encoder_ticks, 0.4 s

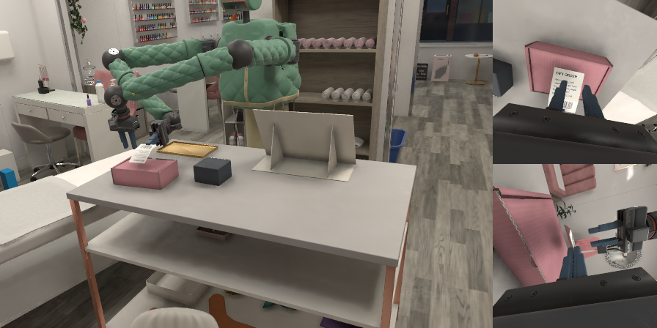R joints 93 32 -124 114 -11 -68 28, 837 -44 144, 96 21 -21, 21 4 98, 0. L joints 97 10 -112 59 115 -81 57, 948 -37 174, -17 -3 -98, 21 -98 0, 30. Torso joints 723. Base. Camera 2006 1185 671, -79 -50 -36, -52 85 -4
3107,2414,635,3340,1925,1270,2372,0,3151,2157,769,2722,3360,1131,2691,30,723,0,0,2048

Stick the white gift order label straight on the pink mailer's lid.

3108,2430,635,3331,1914,1298,2374,0,3151,2158,769,2722,3360,1131,2691,30,723,0,0,2048
